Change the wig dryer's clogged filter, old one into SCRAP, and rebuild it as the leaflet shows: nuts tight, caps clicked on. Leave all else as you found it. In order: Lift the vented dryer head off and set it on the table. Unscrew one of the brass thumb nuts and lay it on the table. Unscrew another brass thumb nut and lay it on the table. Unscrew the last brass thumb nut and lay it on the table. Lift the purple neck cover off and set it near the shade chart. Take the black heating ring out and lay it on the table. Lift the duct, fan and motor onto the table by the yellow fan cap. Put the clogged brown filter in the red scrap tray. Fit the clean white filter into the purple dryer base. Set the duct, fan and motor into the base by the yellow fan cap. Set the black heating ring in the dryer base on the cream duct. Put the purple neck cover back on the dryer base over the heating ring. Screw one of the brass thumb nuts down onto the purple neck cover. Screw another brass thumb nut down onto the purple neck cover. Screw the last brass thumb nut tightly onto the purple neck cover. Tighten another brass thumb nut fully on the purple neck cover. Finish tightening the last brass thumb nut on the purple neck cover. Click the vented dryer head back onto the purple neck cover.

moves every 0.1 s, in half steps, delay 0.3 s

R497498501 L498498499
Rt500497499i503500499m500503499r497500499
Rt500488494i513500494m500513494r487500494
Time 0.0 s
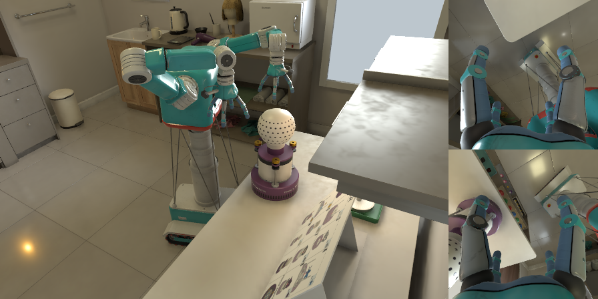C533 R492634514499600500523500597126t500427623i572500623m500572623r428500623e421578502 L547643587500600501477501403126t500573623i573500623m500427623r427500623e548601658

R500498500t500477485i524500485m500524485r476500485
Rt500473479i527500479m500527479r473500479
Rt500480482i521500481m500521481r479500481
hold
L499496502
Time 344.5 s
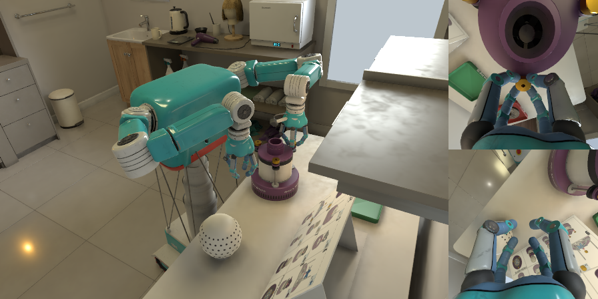C533 R501645443500600500587500450032t500477624i523500623m500523623r478500623e435607416 L549652490500600500413500549019t500516623i516500623m500484623r484500623e576608557

L499498502501596498500
L499496502500560500500
L499496502500522500500
hold
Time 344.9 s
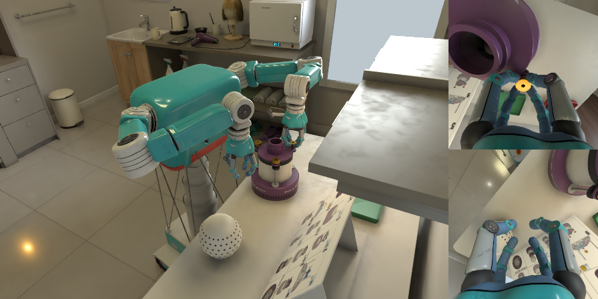C533 R501645443500600500587500450032t500477624i523500623m500523623r478500623e435607416 L549652490499600500472500596019t500516623i516500623m500484623r484500623e576610556

hold
L499498502498494499500t500487494i482501491m500519490r519501490
L499498502498486499500t500496498i494500497m500507497r507500497
L499496502500470500500t500501500i501500500m500499500r499500500e500492504
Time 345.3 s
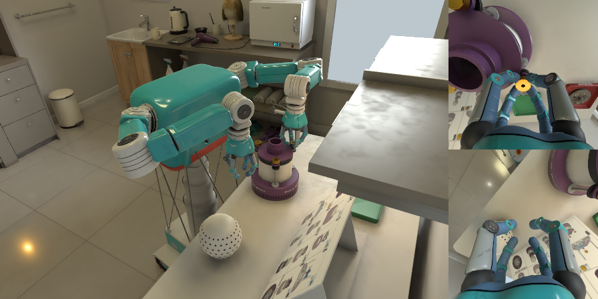C533 R501645443500600500587500450032t500477624i523500623m500523623r478500623e435607416 L549652490500600500490499599019t500516623i516500623m500484623r484500623e576611556

L499498502502450501500t500502500i502500500m500498500r498500500
L499498502499422502500t500503500i503500500m500497500r497500500
L499498502499398502500t500504500i503500500m500496500r496500500
L499498502500388500500t500504500i504500500m500495500r496500500
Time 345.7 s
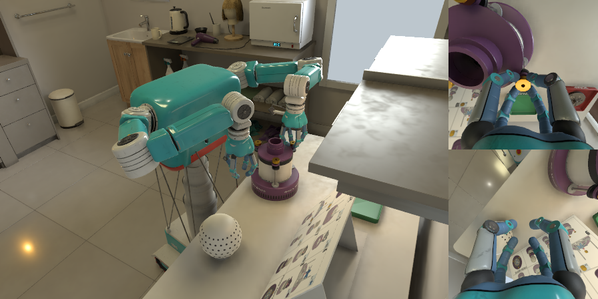C533 R501645443500600500587500450032t500477624i523500623m500523623r478500623e435607416 L549652490500600500473500596022t500517623i518500623m500482624r483500623e576609557

L497496501500388500500i504500500m500497500
L497496501500386500500i502500500r498500500e497480503
L499496502500388500500
L499496502499386502500
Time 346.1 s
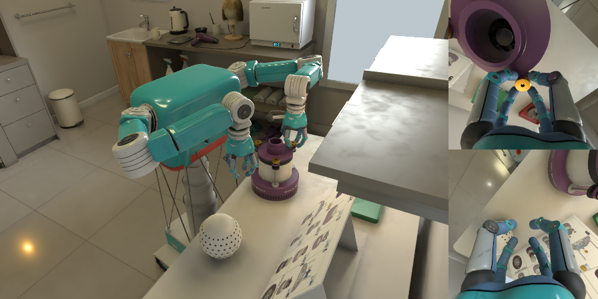C533 R501645443500600500587500450032t500477624i523500623m500523623r478500623e435607416 L549653490500600500415500552031t500522623i522500623m500478624r479500623e576607557

L497498501499386502500
L497498501500388500500
L496498499500388500500
L498496499500386500500
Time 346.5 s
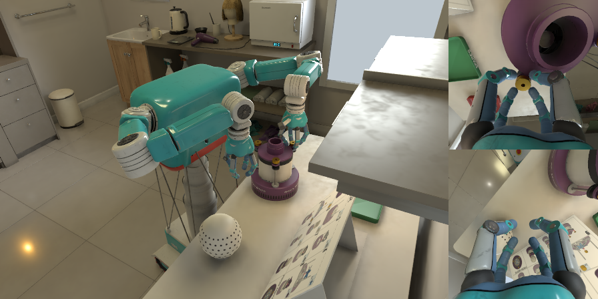C533 R501645443500600500587500450032t500477624i523500623m500523623r478500623e435607416 L549652490500600500404500471032t500522623i523500623m500477624r478500623e576604558

L499496502500386500500
L499498502500388500500e495480502
L497498501499388502500
L497496501499386502500
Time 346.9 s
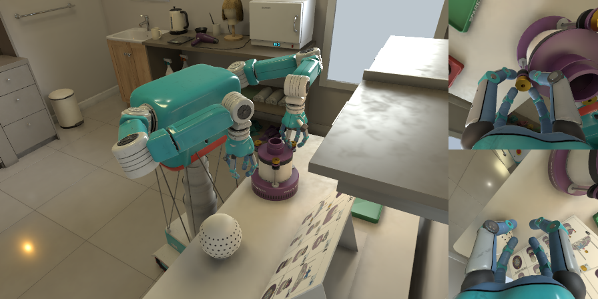C533 R501645443500600500587500450032t500477624i523500623m500523623r478500623e435607416 L549652490500600500459500409032t500522623i523500623m500477624r478500623e575601558

L499496502500388500500
L496498499500388500500
L496498499500386500500r498500500e491478501
L499496502500388500500
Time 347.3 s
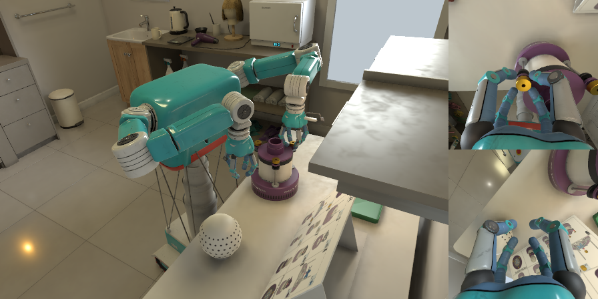C533 R501645443500600500587500450032t500477624i523500623m500523623r478500623e435607416 L549652490500600500540500408032t500522623i523500623m500477624r480500623e574597559

L499496502499388502500
L499498502499386502500
L499496502501386503500
L497496501502386501500
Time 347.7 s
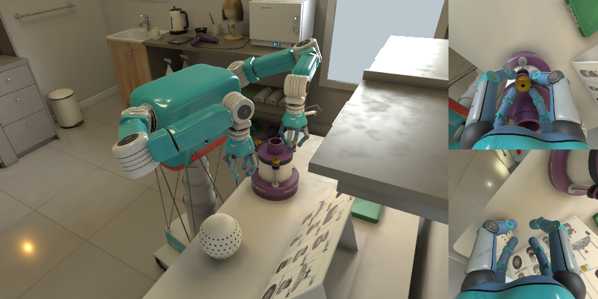C533 R501645443500600500587500450032t500477624i523500623m500523623r478500623e435607416 L549652490500600500595500469032t500522623i523500623m500477624r477500623e572593559

L496498500500396500500e486476497
L496498499500434500500m500498500
hold
hold
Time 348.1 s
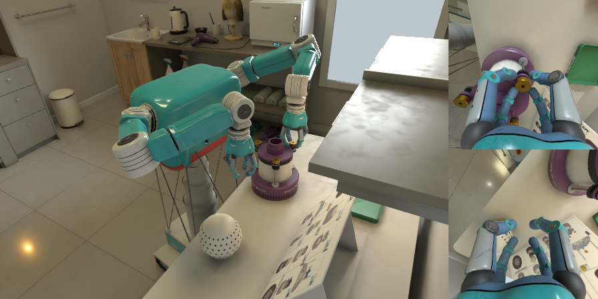C533 R501645443500600500587500450032t500477624i523500623m500523623r478500623e435607416 L549652490500600500586500551030t500522623i523500623m500479623r477500623e570588559

hold
L497498501500502500500t500496500i495500500m500504500r504500500
L497498501500504500500t500495500m500505500r505500500
L497496501500508500500t500495500i495500500m500505500
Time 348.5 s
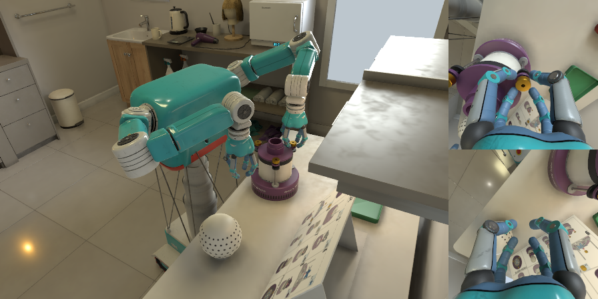C533 R501645443500600500587500450032t500477624i523500623m500523623r478500623e435607416 L549652490500600500575500566032t500522623i523500623m500477623r477500623e570588559

L499496502500516500500t500495500i494500500m500505500r505500500
L499496502498530499500t500500499i494500500m500506500r501500500
L497498501498546499500t500496498i495500498m500505498r505500498
L498498499501572498500t500489495i487500493m500514493r514500493
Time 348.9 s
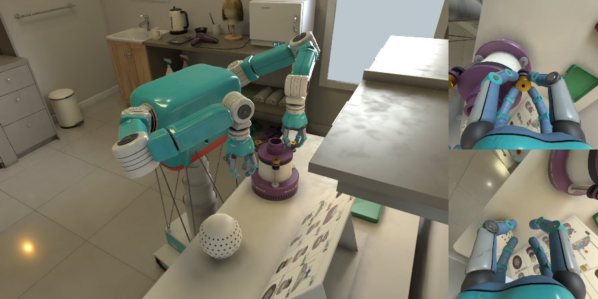C533 R501645443500600500587500450032t500477624i523500623m500523623r478500623e435607416 L549652490500600501578500563024t500519624i519500624m500481623r481500623e570588559

L500498500501592498500t500486494i483500490m500517490r518500491
L500496500500602500500t500487494
L499496502498604499500t500486493i482500489m500518489r518500490
L499496502498604499500i481500489
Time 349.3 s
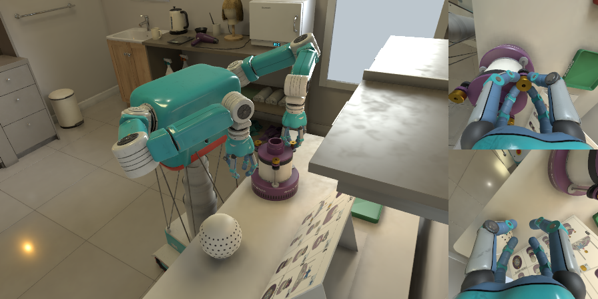C533 R501645443500600500587500450032t500477624i523500623m500523623r478500623e435607416 L549652490500600501597500524020t500517623i516500623m500484623r483500623e571591559

L499496502501604498500t500485492i480500488m500520488r519500489
L498496499501604498500t500484491i478500487m500522487r522500488
L498496499500606500500r522500487
L499496502498606499500t500484491e504512500
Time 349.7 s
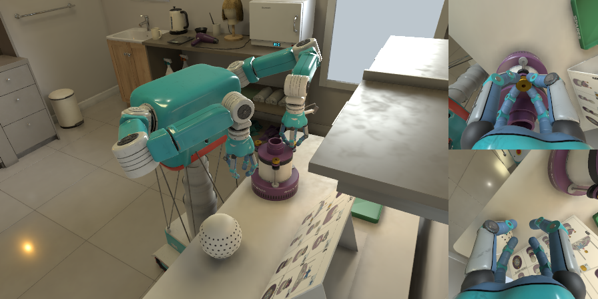C533 R501645443500600500587500450032t500477624i523500623m500523623r478500623e435607416 L549653490500600500587500450019t500516623i515500623m500484623r483500622e573596559

L497496501498600499500
L497496501500576500500
L497496501501552498500
L497496501500494500500
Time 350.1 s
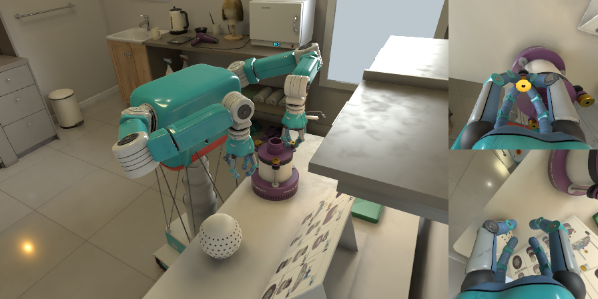C533 R501645443500600500587500450032t500477624i523500623m500523623r478500623e435607416 L549653490500600500527500404018t500516623i515500623m500484623r484500622e574599559

hold
hold
hold
hold
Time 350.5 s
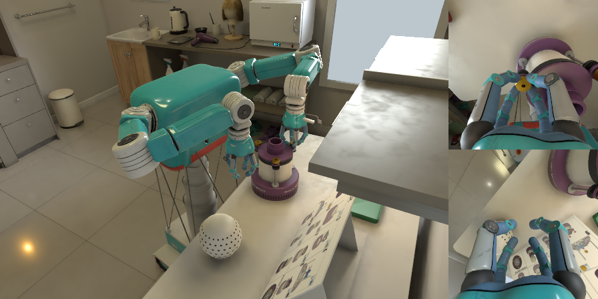C533 R501645443500600500587500450032t500477624i523500623m500523623r478500623e435607416 L549653490500600500509500400018t500516623i515500623m500484623r484500622e574599559

hold
L497496501500520500500
L499496502500538500500
L499496502500542500500
L497498501498536499500
L497498501498524499500
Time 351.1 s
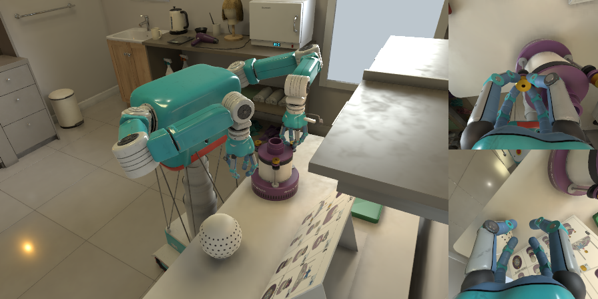C533 R501645443500600500587500450032t500477624i523500623m500523623r478500623e435607416 L549653490499600500499500400018t500516623i515500623m500484623r484500622e575600558

L499496502500510500500
hold
hold
hold
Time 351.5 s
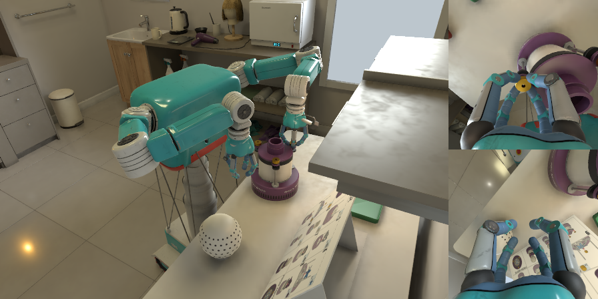C533 R501645443500600500587500450032t500477624i523500623m500523623r478500623e435607416 L549653490499600499479499402018t500516623i515500623m500484623r484500622e575601559

hold
Rt500499499i501500500m500501500r499500500 Lt500492496i488500494m500512494r512500495
L497494501t500501500i499500500m500501500r501500500
L497476501t500502500i501500500m500499500r499500500
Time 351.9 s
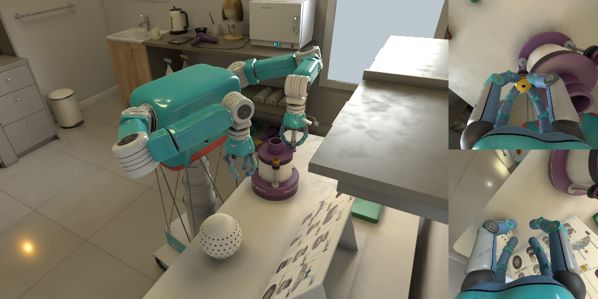C533 R501645443500600500587500450032t500477624i523500623m500523623r478500623e435607416 L549653490499600500479500402018t500516623i515500623m500484623r484500622e575601558

Rr499500500 L497454501t500502500i502500500m500498500r498500500
L499434504500498500500t500503499i503500499m500497499r497500499
L498432510500492500500t500504500i505500500m500495500r496500500
L498444521500472500500
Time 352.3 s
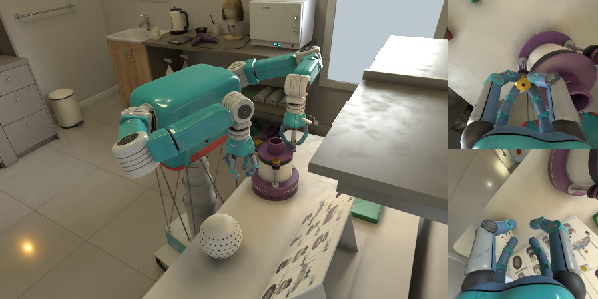C533 R501645443500600500587500450034t500476623i523500623m500524623r477500623e435607416 L549650490499600500478500402022t500518623i517500623m500483623r482500623e574599559

L497468535500450500500r497500501
L496490554500422500500i502500500m500498500
R502496505 L497506568500402500500t500501500e512474563
R519492516 L496514574500394500500
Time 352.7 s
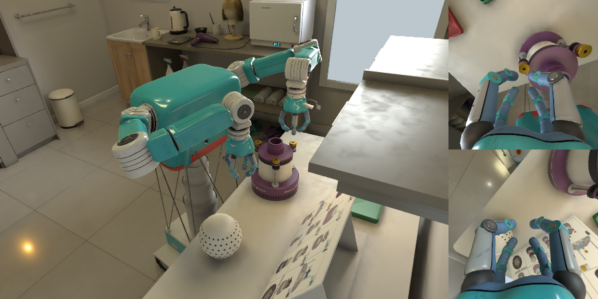C533 R501645443500600500587500450034t500476623i523500623m500524623r476500623e435607416 L549637493499600500493500400030t500522623i521500623m500479623r479500623e574593562

R539486531 L496514576501390503500
R564480549e569478532 L496514576501386503500
R581476562e583466546 L496514574500388500500
R589472570e591468558 L495514573500392500500
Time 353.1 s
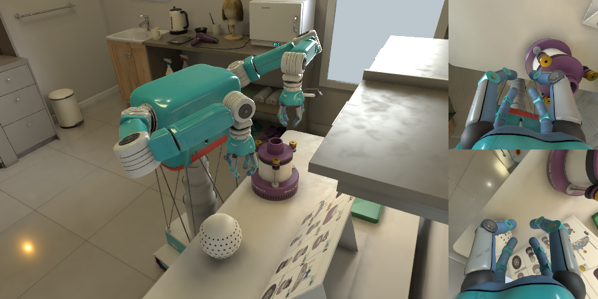C533 R503644445500600500587500450034t500476623i523500623m500524623r476500623e440606418 L548639507500600499561499421032t500523623i522500623m500477623r478500623e576588577

R586476566e587476563 L494512569499400502500
R569492553 L496510552501422503500
R551508540 L497504533502446501500
R528526522 L498500516500472500500
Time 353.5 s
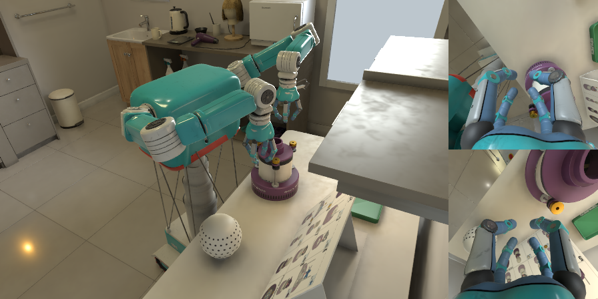C533 R521639458500600500587500450034t500476623i523500623m500524623r476500623e459600430 L547643523501600499600499490032t500523623i523500623m500477623r478500623e576585592

R512532509 L497498507500490500500
R503522503
R499506502
hold
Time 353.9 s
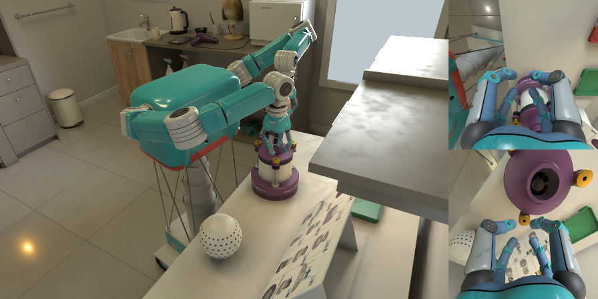C533 R531643465500600500587500450034t500476623i523500623m500524623r476500623e466602435 L547644530500600499597500524032t500523623i523500623m500477623r478500623e576585597

hold
R498502499500472500500
R498508499500444500500 L500498500
R497512501500428500500
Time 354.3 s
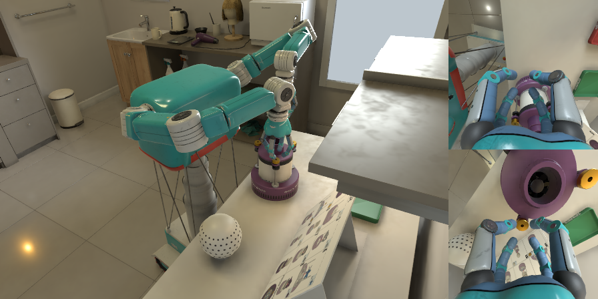C533 R531645466500600500587499450034t500476623i523500623m500524623r476500623e466602435 L547644530500600500597500525032t500523623i523500623m500477623r478500623e575585596

R497514501501428498500
R497514501501446498500
R497514501500468500500
R499514502500486500500
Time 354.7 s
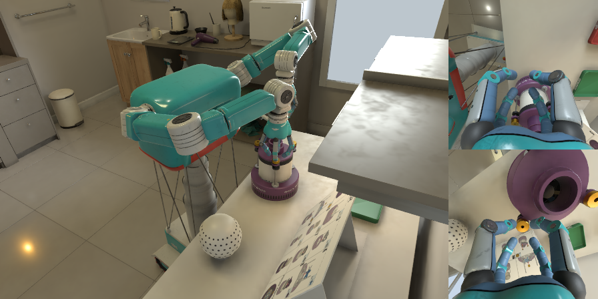C533 R531647465500600500599500489034t500476623i523500623m500524623r476500623e466606434 L547644530500600500597500525032t500523623i523500623m500477623r478500623e576585596

R499516502
R497510501
hold
hold
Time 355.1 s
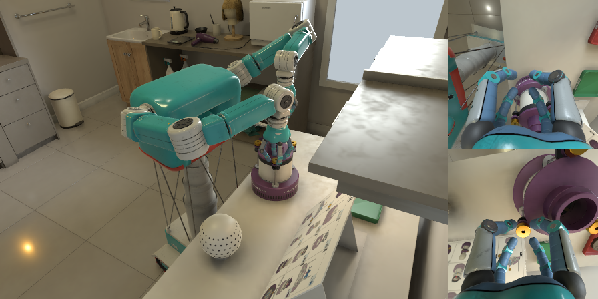C533 R531651466501600500599499510034t500476623i523500623m500524623r476500623e466608434 L547644530500600500597500525032t500523623i523500623m500477623r478500623e576585596

hold
Rt500504500i495500500m500495500r505500500
R500496500500502500500
Rt500504500i494500500m500495500r505500500
R499498502500502500500t500504501i494500500m500495500r505500500
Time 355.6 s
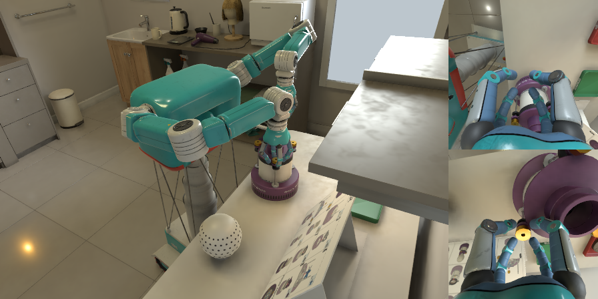C533 R531652465501600500599499510032t500477623i523500623m500523623r477500623e466609433 L547644529500600500597500525032t500523623i523500623m500477623r478500623e576585596

R499498502500504500500t500504501i494500500m500495500r505500500
R499498502500506500500t500503500i499500499m500495500r505500500
R499498502500508500500i496500498m500498499r502500499
R499498502500514500500t500508496i487500494m500490495r511500495
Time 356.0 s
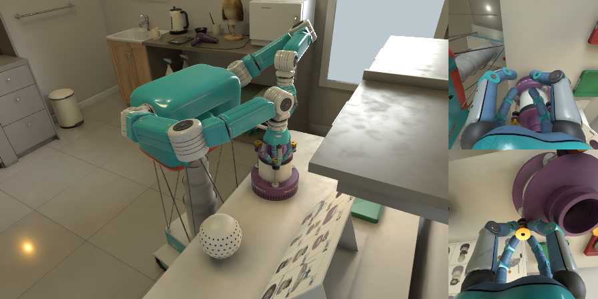C533 R531652465501600501600499508022t500482624i518500624m500517623r482500624e466609434 L547644530500600500597500525032t500523623i523500623m500477623r478500623e576585596

R499498502500530500500t500513493i480500490m500483490r518500490
R499498502500548500500t500513493i480500490m500483491r518500490
R500496500499572502500i481500490
R499496502499592502500
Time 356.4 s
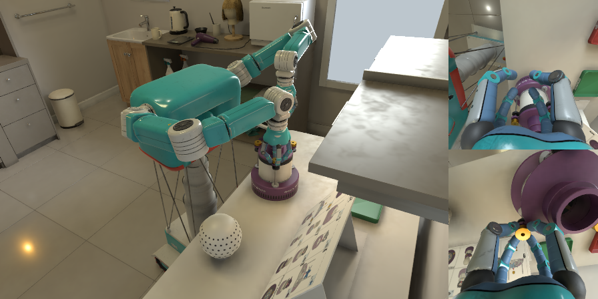C533 R531652466501600501600500495019t500483623i516500623m500516623r484500623e466608434 L547644529500600500597500525032t500523623i523500623m500477623r478500623e576585596

R499496502497602501500
R499496502500602500500
R499496502500604500500
R499496502500604500500t500513494i481500490m500483491r519500490
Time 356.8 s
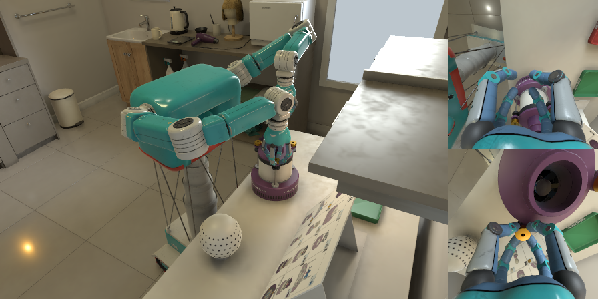C533 R531652465500600500578500437019t500483623i516500623m500515623r484500623e466607434 L547644529500600500597500525032t500523623i523500623m500477623r478500623e576585596

R501496503500604500500t500512494i482500491r518500491e500484504
R501496503499604502500t500513494i481500490r519500490
R501496503499606502500t500515492i479500488m500480489r521500488
R501496503500606500500t500516491i477500486m500478487r524500485
